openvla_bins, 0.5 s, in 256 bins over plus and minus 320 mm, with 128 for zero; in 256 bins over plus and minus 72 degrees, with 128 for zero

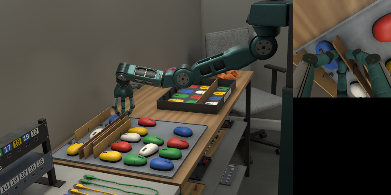R -111 75 1807, -2 93 36, 10 36 -93, 17, tips 0 -16 152, 14 8 152, -15 8 152. Base. Camera 701, -7 -94 -32

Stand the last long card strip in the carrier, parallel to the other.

128 128 128 128 128 128 6 128 131 128 126 127 128 131 127 128 128 128 128
